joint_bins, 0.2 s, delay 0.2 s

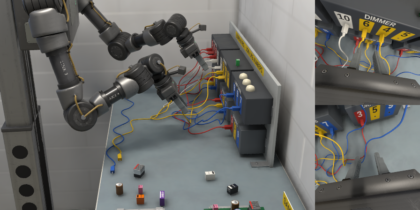R joints 9 12 -18 115 -27 -86 52, 526 -187 134, 58 0 -81, -4 -100 -2, 37. L joints 34 -2 -36 92 -1 -91 35, 638 34 215, 57 -5 -82, -5 -100 3, 30. Torso joints 929. Base. Camera 325 -1671 813, 6 91 -41, 100 -8 -2

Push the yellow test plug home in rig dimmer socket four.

129 127 134 122 127 134 124 86 136 116 143 107 126 141 119 69 128 128 128 128
